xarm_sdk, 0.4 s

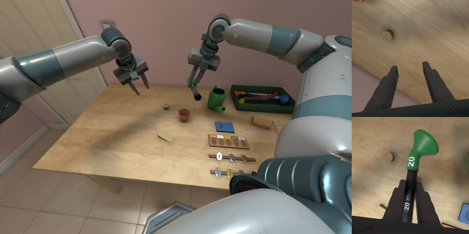R 584 -350 223, 26 16 -95, -43 -86 -26, 20. L 684 -110 206, 36 -22 -91, -15 94 -29, 50. Base. Head -26 46. Camera 128 -38 547, 63 -30 -72, -44 -90 0
right.set_servo_cartesian([584.0, -350.3, 222.6, -164.5, -9.0, -28.9])
right.set_gripper_position(133)
left.set_servo_cartesian([683.7, -110.2, 205.6, -162.3, 17.7, -165.2])
left.set_gripper_position(331)
base.move(0.0, 0.0, 0.0)
head.move(-25.8, 45.7)

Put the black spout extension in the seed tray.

right.set_servo_cartesian([535.6, -481.4, 236.5, -171.9, -7.7, -49.3])
right.set_gripper_position(3)
left.set_servo_cartesian([683.7, -108.1, 204.9, -162.8, 18.6, -165.2])
base.move(0.1, 0.1, 0.0)
